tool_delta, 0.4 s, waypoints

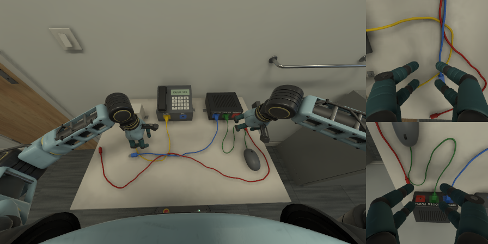R 268 432 307, 3 94 34, -100 4 -2, 44, tips 19 -30 131, 19 30 131, -19 30 131, -19 -30 131. L -174 479 261, 4 100 7, -6 7 -100, 28, tips 19 22 131, 19 -22 131, -19 -22 131, -19 22 131. Base. Head -2 53. Camera 571, 0 80 60, 100 0 0

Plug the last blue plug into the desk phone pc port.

R500500500500500500499t500500500i500499500m500501500r500500500 L466538534493501475500t500500500i500499500m500500500r500500500 B500500500 E499499
